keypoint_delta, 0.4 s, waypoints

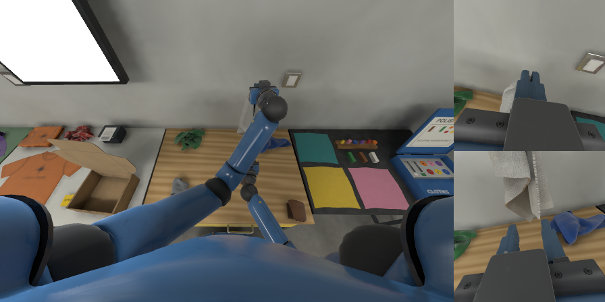R 112 659 435, 8 10 99, 100 -1 -8, 37. L 124 368 561, -6 31 95, 100 0 6, 4. Base. Head 0 56. Camera 1661, 0 83 56, 100 0 0

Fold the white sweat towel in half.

R500500500 L500500500495500500504500500 B500500500
